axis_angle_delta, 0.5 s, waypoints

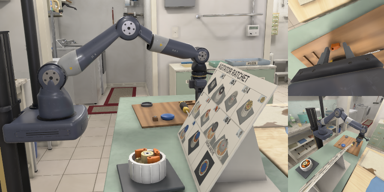R 689 68 916, 0 1 -100, -5 -100 -1, 45. Base. Camera 377 -1206 1269, 5 97 -23, 100 -6 -3

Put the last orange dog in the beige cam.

position: 0.1 0.1 0.0; gripper: 2.0
base: 0.0 0.0 0.0
